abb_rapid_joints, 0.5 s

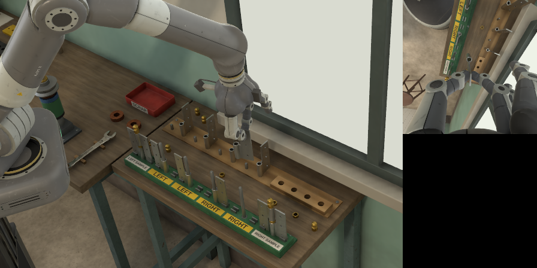R joints 33 32 34 106 -32 52 -52, 600 -37 284, 6 7 -100, 67 73 10, 0, tips 0 -11 175, 30 95 176, 0 10 177, -30 95 176. Torso joints 946. Camera 301 -1243 1365, 12 75 -65, 95 -28 -14
MoveAbsJ [33.2,32.2,33.9,106.1,-32.1,51.9,-52.3], vmax, fine, tool0;
g_MoveTo 0.0;
Set_thumb [0.0,-10.9,175.2];
Set_index [30.3,94.7,176.0];
Set_middle [0.0,9.6,177.2];
Set_ring [-30.3,95.4,176.2];
Set_torso [945.7];

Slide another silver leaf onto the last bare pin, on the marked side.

MoveAbsJ [36.9,31.5,28.7,109.7,-28.5,46.3,-43.1], vmax, fine, tool0;
Set_thumb [0.0,6.0,167.0];
Set_middle [0.0,-16.9,162.9];
Set_ring [-30.3,95.3,176.3];
